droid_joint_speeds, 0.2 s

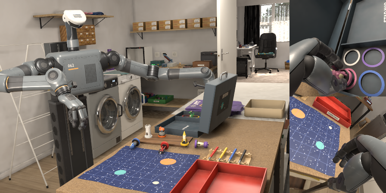R joints 31 83 -33 126 58 -62 45, 562 -297 183, 1 -1 -100, 99 16 1, 34, tips 17 21 124, 26 72 125, 6 72 125, -13 40 67. L joints 16 63 4 57 91 -73 -61, 515 608 59, 1 1 -100, -86 51 -1, 23, tips 17 -27 123, 25 -65 124, 6 -67 124, -14 -42 56. Torso joints 638. Base. Camera 1761 -885 546, -77 61 -19, 63 78 -5

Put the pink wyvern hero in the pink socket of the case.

[0.00, 0.00, 0.00, 0.00, 0.00, 0.00, 0.00, 0.64, 0.000, 0.000, 0.000, 0.000, 0.000, 0.000, 0.000, 0.000, 0.000, 0.000, 0.000, 0.000, 0.03, -0.02, -0.02, -0.04, -0.01, 0.01, -0.02, 0.91, 0.000, 0.000, 0.000, 0.000, 0.000, 0.000, 0.000, 0.000, 0.000, 0.000, 0.000, 0.000, 0.000, 0.000, 0.000, 0.00]
